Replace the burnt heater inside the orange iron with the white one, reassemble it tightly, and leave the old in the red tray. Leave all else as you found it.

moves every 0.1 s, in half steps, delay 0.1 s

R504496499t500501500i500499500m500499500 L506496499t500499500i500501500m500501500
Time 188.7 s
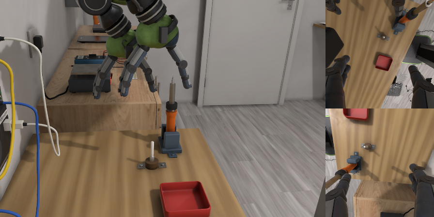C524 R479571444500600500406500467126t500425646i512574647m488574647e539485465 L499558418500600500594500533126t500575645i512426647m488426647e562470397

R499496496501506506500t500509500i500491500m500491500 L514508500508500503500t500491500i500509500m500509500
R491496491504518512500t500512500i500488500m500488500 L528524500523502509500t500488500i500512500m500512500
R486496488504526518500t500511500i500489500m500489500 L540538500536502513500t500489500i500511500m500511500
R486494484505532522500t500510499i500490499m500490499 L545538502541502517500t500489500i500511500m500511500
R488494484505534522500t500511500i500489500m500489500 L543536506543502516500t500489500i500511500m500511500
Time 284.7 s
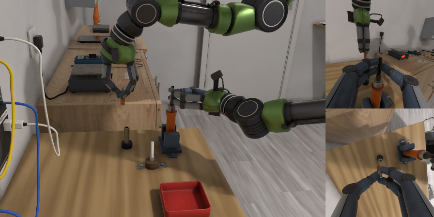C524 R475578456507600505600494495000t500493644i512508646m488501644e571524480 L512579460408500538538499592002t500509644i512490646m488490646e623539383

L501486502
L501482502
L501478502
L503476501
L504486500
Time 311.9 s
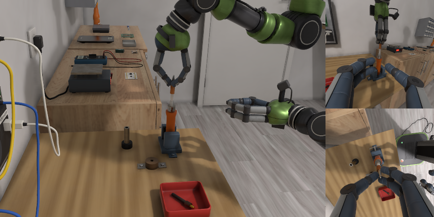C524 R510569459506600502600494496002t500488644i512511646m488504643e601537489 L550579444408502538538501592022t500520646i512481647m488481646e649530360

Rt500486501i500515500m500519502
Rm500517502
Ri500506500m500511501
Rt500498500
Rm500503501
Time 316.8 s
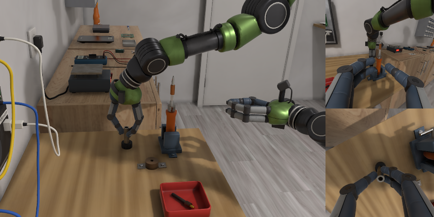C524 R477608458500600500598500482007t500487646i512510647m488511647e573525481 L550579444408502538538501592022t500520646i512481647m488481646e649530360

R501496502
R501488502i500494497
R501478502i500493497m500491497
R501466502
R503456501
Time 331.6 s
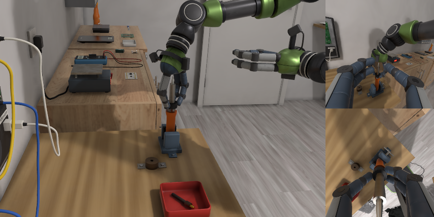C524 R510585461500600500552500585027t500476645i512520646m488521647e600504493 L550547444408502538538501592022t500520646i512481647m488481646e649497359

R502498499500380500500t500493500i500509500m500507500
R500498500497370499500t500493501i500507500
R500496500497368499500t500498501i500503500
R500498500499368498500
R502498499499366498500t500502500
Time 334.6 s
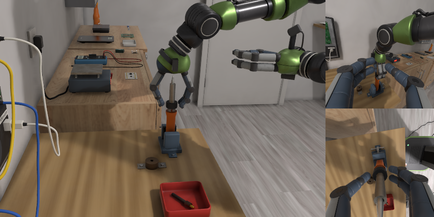C524 R510585461500600500600500507040t500471645i512528647m488528647e605505491 L550547444408502538538501592022t500520646i512481647m488481646e649497360

Rt500505500i500495500m500495500
hold
R503500501500502500500t500505500i500495500m500495500
Rt500505500i500495500m500495500
Rt500505500i500495500m500495500
R502498499t500501500i500495500m500495500
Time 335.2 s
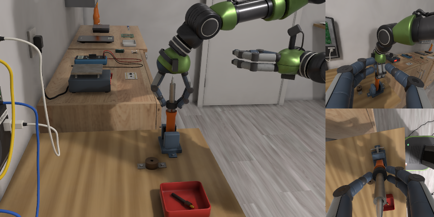C524 R510585461500600500600500506028t500477646i512522647m488522647e605505491 L550547444408502538538501592022t500520646i512481647m488481646e649497360

R502498499500502500500t500499500i500495500m500495500
R503498501500508500500t500501500i500499500m500499500
R503500501500538500500t500514495i500492497m500491497
R502500499500572500500t500527489i500483493m500482493
R502500499500600500500t500535482i500476489m500475489
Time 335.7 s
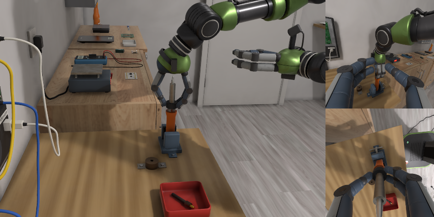C524 R510585461501600500599499486022t500478645i512517646m488518646e603505490 L550547444408502538538501592022t500520646i512481647m488481646e649497360

R502498499501618502500t500533483
R502498499501628502500m500476489
R504498498501634502500i500476489
R502498499502634499500
R502498499502634499500
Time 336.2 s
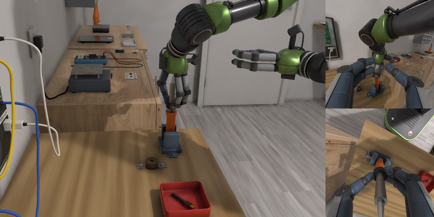C524 R510585461500600499553499415020t500480644i512517646m488518646e594502484 L550547444408502538538501592022t500520646i512481647m488481646e649497359

R502498499502634499500
R502498499500634500500
R502498499499634498500
R500498500499634498500
R500498500499634498500
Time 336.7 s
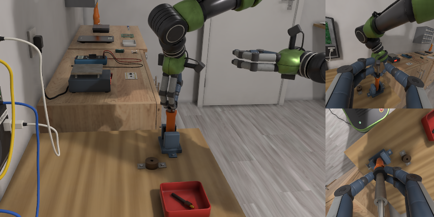C524 R510585461499600500453499412020t500480644i512517646m488518646e575493477 L550547444408502538538501592022t500520646i512481647m488481646e649497359

R500498500499632498500
R500498500499632498500
R500498500497634499500
R500500500498634501500
R498500501498634501500
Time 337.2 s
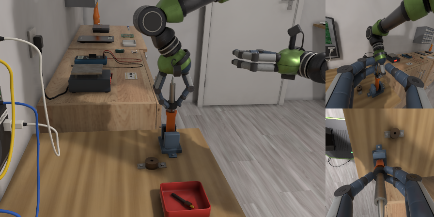C524 R510586460500600501400500505020t500480644i512517646m488518646e566488481 L550547444408502538538501592022t500520646i512481647m488481646e649497359

R499500503498634501500t500530485m500475488
R499500503496634502500
R501500502496634502500
R501500502498636501500
R501500502498636501500
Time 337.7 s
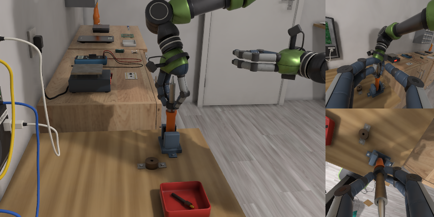C524 R510585460500600501454499589020t500480644i512517646m488518646e581498490 L550547444408502538538501592022t500520646i512481647m488481646e649497359

R502500504498634501500
R502500504499634503500
R502500504499634503500
R503500501497610504500
R503500501497564504500
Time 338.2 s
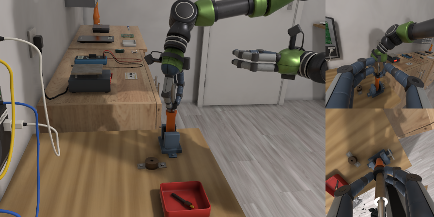C524 R510585460501600501551499586020t500480644i512517646m488518646e599504492 L550547444408502538538501592022t500520646i512481647m488481646e649497359

hold
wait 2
Rt500523490i500482492m500481492
Rt500508497i500493498m500493498
Rt500499500i500501500m500501500
R503500501500492500500t500498500i500502500m500502500
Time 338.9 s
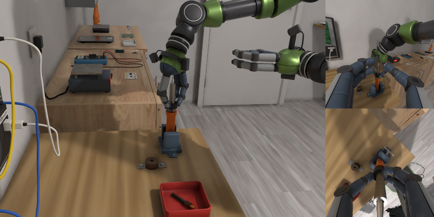C524 R510586460500600500560500580022t500479644i512518646m488518646e601505493 L550547444408502538538501592022t500520646i512481647m488481646e649497360

R503500501500454500500t500497500i500503500m500503500
R501500502500410500500t500497500i500504500m500504500
R501498502500380500500t500494500i500509500m500508500
R500498500500370500500t500493501i500507500
R500496500500368500500
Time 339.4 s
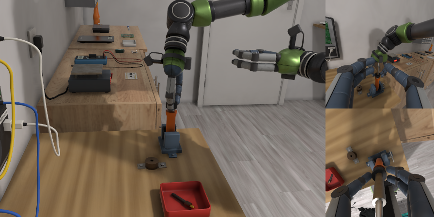C524 R510586461500600501498499600037t500472645i512526646m488525646e590502492 L550547444408502538538501592022t500520646i512481647m488481646e649497359

R500496500499366498500t500499500
R502496499499366498500t500501500
R502496499499368498500
R502498499499368498500
R502498499502368499500
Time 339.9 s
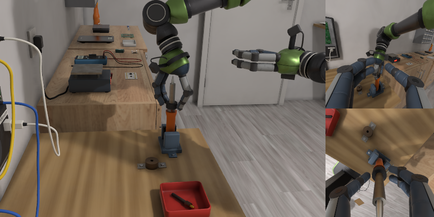C524 R510586461499600500413499549040t500471645i512527646m488528646e571492486 L550547444408502538538501592022t500520646i512481647m488481646e649497359

R502496499502368499500
R502496499502368499500
R502496499500368500500
R504498498500368500500
R504498500502368499500
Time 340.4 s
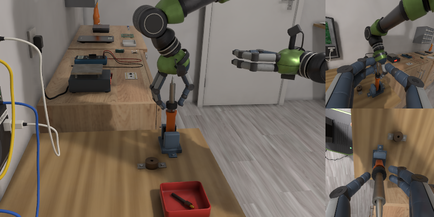C524 R510586460499600499414499449040t500471645i512527646m488528646e566487477 L550547444408502538538501592022t500520646i512481647m488481646e649497359

R503498501502368499500
R503498501502368499500
R503498501501366502500
R504500503501366502500
R505500504501368502500
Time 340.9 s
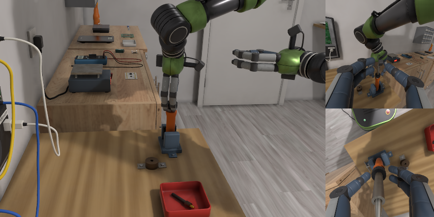C524 R510586460500600499501499400040t500471645i512527646m488528646e582497478 L550547444408502538538501592022t500520646i512481647m488481646e649497359

R504498503501368502500
R504498503501368502500
R503498501500368500500
R503500501500370500500
R501500502499378503500
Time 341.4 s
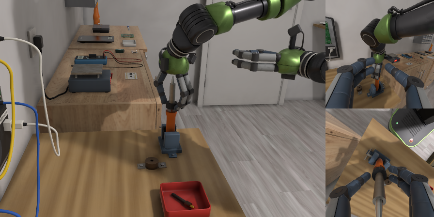C524 R510586460502600500587499450040t500471645i512527646m488528646e599504487 L550547444408502538538501592022t500520646i512481647m488481646e649497360

R504500503499388503500
R502498504499412503500
R499498503499448503500
hold
hold
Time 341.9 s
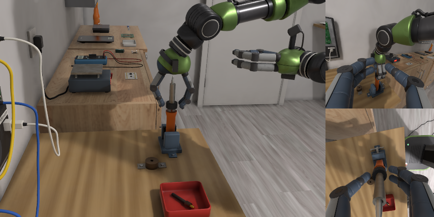C524 R510586461500600500600500507040t500471645i512527646m488528646e605505491 L550547444408502538538501592022t500520646i512481647m488481646e649497360

hold
hold
Rt500504500i500496500m500496500
hold
Rt500504500i500496500m500496500
R503498501500502500500t500504500i500496500m500496500
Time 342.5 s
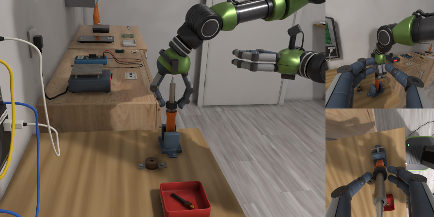C524 R510586461500600500600500507033t500474645i512524646m488524646e605505491 L550547444408502538538501592022t500520646i512481647m488481646e649497360

Rt500504500i500496500m500496500
Rt500504500i500496500m500496500
Rt500504500i500496500m500496500
R503500501500508500500t500499500i500496500m500496500
R503500501499538498500i500499500m500496500
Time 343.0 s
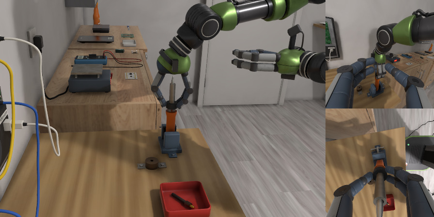C524 R510586461500600500600500505025t500477646i512520646m488520646e605505491 L550547444408502538538501592022t500520646i512481647m488481646e649497360

R503500501500572500500t500507498i500496499m500496499
R502498499500600500500t500521492i500488495m500488495
R500498500501618502500t500531486i500480492m500481492
R500498500501628502500t500526488i500483493m500484493
R502498499501632502500t500527487i500481492m500481492
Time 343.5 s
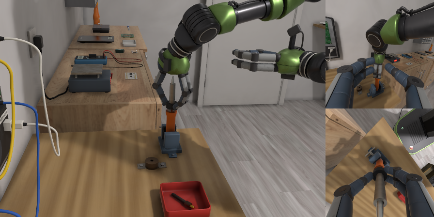C524 R510586461500600499576499435021t500480644i512518646m488518646e597503486 L550547444408502538538501592022t500520646i512481647m488481646e649497359

R502498499500634500500t500529486i500478491m500478491
R502498499502634499500t500530485i500477490m500477490
R501498497501634497500
R499498498501632497500
R500496500499632498500
